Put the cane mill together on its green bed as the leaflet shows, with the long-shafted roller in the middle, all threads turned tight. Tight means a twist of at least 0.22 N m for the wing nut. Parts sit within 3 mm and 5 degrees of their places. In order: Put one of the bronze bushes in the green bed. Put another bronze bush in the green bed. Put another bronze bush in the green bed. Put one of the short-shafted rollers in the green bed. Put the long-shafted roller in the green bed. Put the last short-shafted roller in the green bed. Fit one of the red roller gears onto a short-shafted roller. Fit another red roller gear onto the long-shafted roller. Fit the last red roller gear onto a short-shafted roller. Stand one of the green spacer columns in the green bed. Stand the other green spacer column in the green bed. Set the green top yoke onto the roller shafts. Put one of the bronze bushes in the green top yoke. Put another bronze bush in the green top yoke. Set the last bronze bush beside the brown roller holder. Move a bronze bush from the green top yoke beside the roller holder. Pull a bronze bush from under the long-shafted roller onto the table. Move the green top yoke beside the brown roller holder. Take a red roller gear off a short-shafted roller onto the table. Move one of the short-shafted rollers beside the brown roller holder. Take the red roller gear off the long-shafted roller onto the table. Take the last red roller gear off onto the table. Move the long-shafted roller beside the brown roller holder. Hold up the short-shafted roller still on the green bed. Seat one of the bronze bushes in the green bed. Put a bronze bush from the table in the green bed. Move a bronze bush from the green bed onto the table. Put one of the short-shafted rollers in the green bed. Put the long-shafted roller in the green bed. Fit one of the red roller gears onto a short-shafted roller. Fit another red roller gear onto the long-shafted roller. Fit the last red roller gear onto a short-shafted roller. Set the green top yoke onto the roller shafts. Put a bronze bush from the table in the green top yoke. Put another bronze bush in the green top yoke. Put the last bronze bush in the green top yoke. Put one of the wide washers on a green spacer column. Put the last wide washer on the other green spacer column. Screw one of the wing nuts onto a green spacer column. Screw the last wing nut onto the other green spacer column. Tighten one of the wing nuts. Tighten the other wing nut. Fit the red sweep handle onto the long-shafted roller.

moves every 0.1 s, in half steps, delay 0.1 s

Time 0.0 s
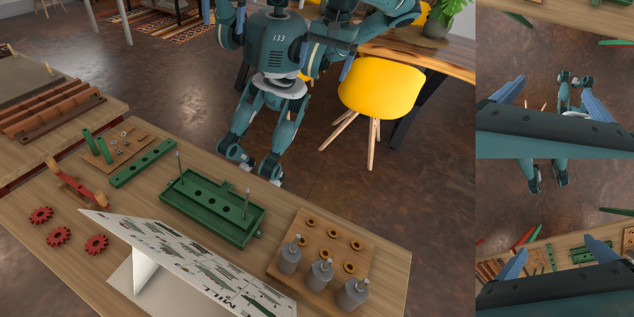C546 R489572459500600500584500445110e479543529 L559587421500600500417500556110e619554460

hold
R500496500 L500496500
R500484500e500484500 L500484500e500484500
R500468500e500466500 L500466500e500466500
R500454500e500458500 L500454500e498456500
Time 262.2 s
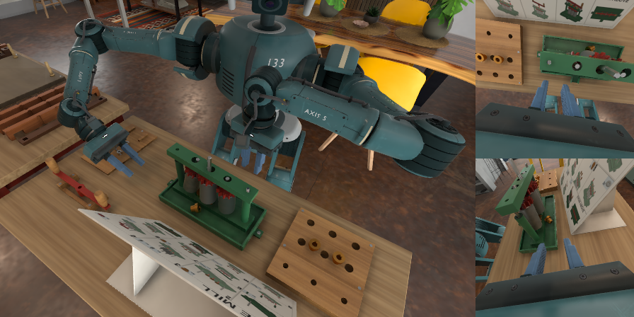C546 R433636370573557464455500410036e387585462 L507617358498600495422502562026e577572331

L433472516
L436478512498500502500e436474510
L442484508
L452492504498500504500
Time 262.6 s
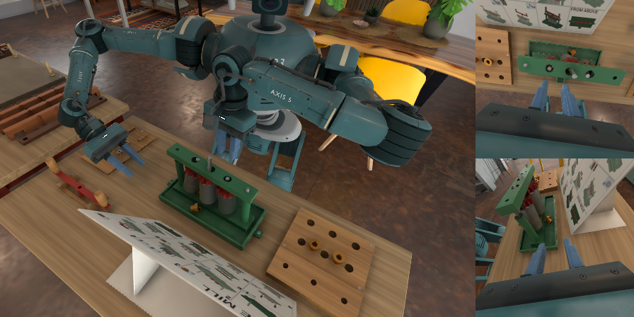C546 R433636370573557464456500410036e387585462 L493611361497600493422502562026e562566332

L464500501
L478504499
L488506498
hold
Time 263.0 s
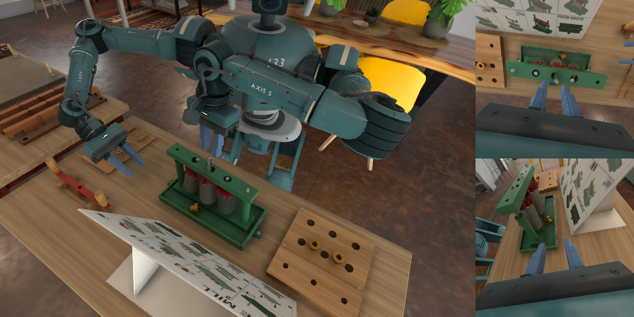C546 R433636370573557464455500410036e387585462 L485610362496600493422501562026e554565333

hold
hold
L500500500
L498500496 B498500500
L496500492 B496501500
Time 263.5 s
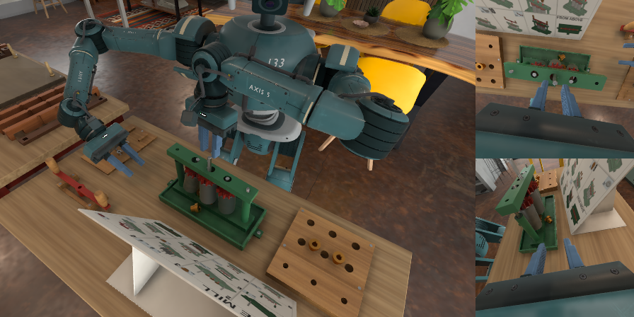C546 R433636370573557464456500410036e387585462 L484611362496600493422501562026e554565333

L494500490 B494501500
L492500486 B492501500
L489500482 B490501500
L487500480 B489502500
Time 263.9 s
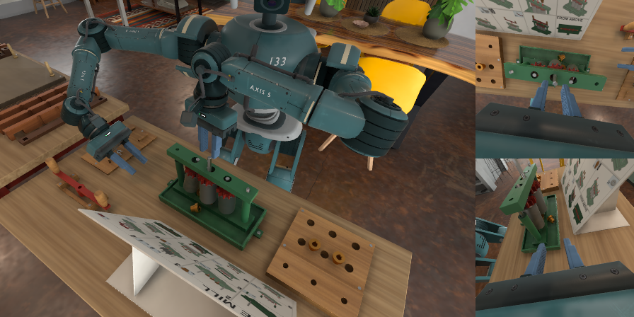C546 R435636372573557464456500410036e388585464 L484611362496600493422501562026e555566335

L487500478 B488502500
L485500477 B487502501
L483500475 B485502501
L483500473 B485503500
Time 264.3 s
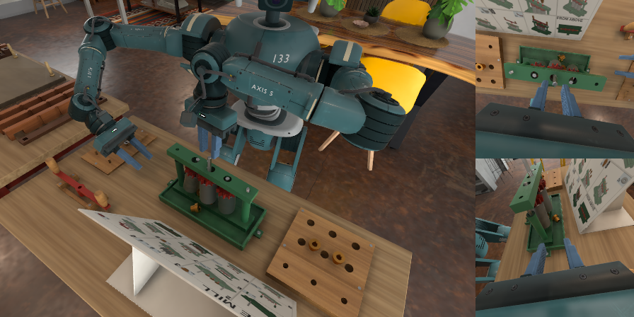C546 R438636377574557464456500410036e391585468 L484611361496600493422501562026e557567340

L485500473 B484503500
L483500471 B484503500
L483500473 B484502500
L483500475 B485502500
